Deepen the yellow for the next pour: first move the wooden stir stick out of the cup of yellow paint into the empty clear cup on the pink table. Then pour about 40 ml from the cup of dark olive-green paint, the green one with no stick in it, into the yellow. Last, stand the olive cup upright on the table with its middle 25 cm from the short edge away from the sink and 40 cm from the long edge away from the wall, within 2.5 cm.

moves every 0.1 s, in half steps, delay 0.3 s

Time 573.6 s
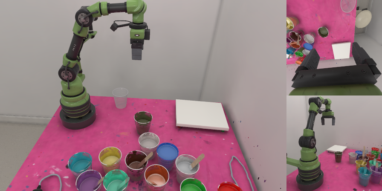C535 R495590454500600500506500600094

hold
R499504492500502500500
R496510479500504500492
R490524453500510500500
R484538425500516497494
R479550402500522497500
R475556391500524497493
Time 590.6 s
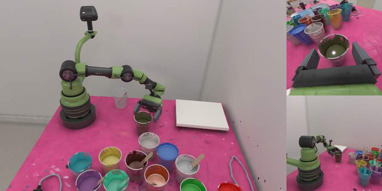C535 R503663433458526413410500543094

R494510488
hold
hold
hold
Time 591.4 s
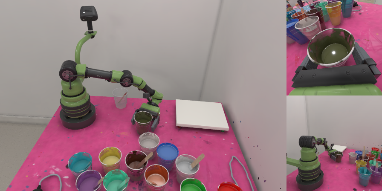C535 R501669428458526413410500543094

R498500499500500500490
R501500498500500500490
R501500498500500500490
hold
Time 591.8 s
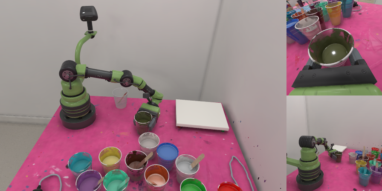C535 R501669428458526413410500543071

hold
hold
R500494500
R500484500
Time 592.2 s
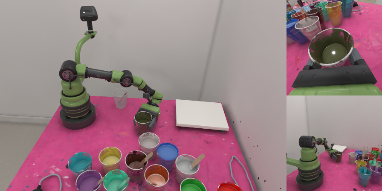C535 R501669428458526413410500543070

R503466492504500501500
R504450481510502500500
R500436463520504500500
R490430450527506500500
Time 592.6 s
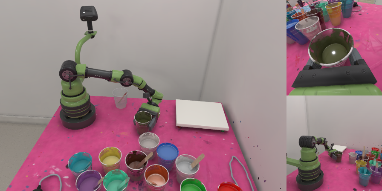C535 R501668428458526413410500543070

R472436447529506502500
R452448451529508502500
R432460454527508500500
R419466454527508500500
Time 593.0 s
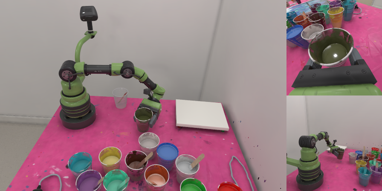C535 R500656420456539419411493545070

R414472451529508502500
R415478444530508503500
R424486435532508501500
R434492431529506502500
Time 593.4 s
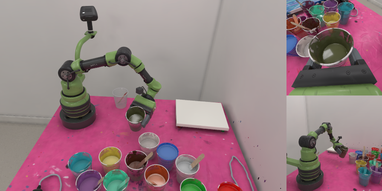C535 R489650413453550427413487547070

R448498429527506500500
R459504432523506502500
R474506445517504500500
R484506461512502501500
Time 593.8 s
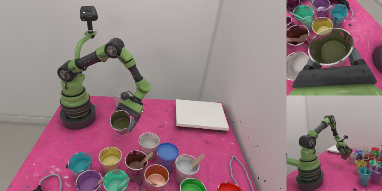C535 R475648400450563441415476547070

R494504478
R498502489
hold
hold
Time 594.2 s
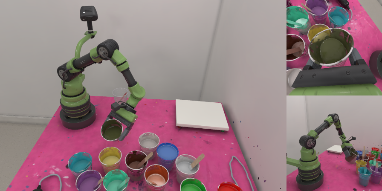C535 R471648392449568448416472547070

hold
hold
hold
hold
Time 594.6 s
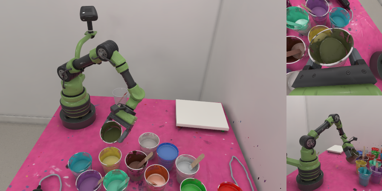C535 R471649392448568448416472546070

hold
R500504500506500499500
R500510500513500500500
R499512502526500499500
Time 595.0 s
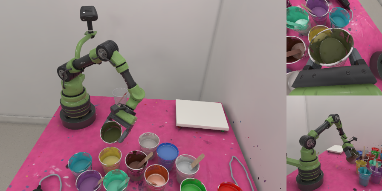C535 R471649392448568448416472546070

R500508503536500499500
R500502503542500497500
R500496503545500496500
R499494502545500496500
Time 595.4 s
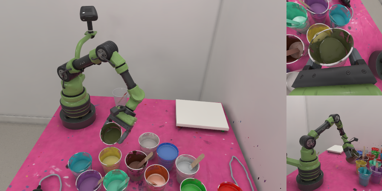C535 R471650392449573455416468544070

R500492500544500498500
R500494500537500498500
R503496500526500499500
R500496500514500498500
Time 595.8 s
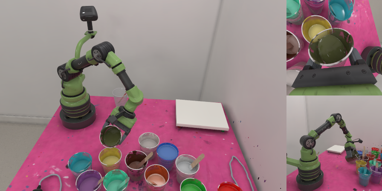C535 R471650392450583476415459534070

hold
R500498500
hold
hold
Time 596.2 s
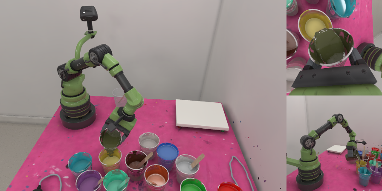C535 R471649392451586489415455527070

hold
hold
hold
hold
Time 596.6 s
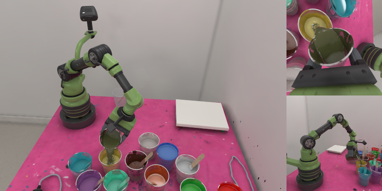C535 R471649392451587489415455527070

hold
hold
hold
hold
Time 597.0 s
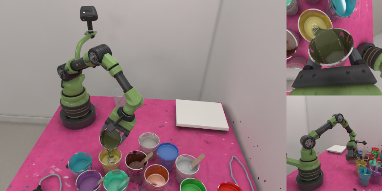C535 R471649392451587489415455527070

hold
hold
hold
hold
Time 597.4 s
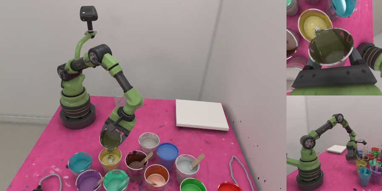C535 R471649392451587489415455527070

hold
hold
hold
R500500500496500502500
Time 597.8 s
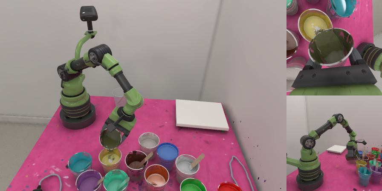C535 R471649392451587489415455527070

R500502500492500501500
R500504500482500501500
R500504500472500501500
R502504501464498501500
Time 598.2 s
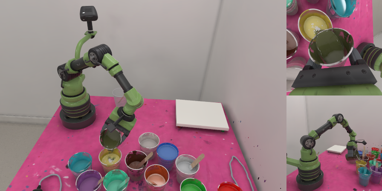C535 R471649392451586488415455528070

R500504500462498501500
R500504500463500502500
R500502497466500502500
R500502497473500502500
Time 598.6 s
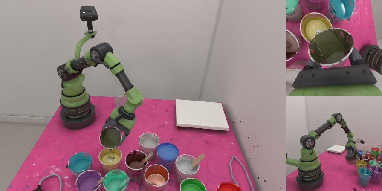C535 R471650392450583474415460535070

R501500498482500501500
R500500500489500502500
hold
hold
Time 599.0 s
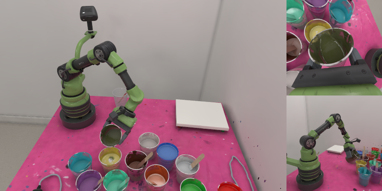C535 R471651392449575458416467542070

hold
hold
R500498503
R502494511497502500500
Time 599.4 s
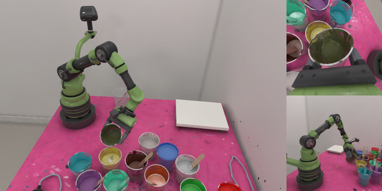C535 R471651392449574455416468543070

R504490525492506501500
R507484550482510504500
R514480575474512505500
R518482593467516508500
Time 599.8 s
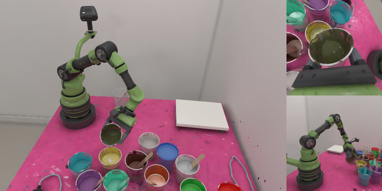C535 R471650393449573455416468544070

R520490600466518509500
R522504604466518509500
R525514604464518508500
R525524604464518508500
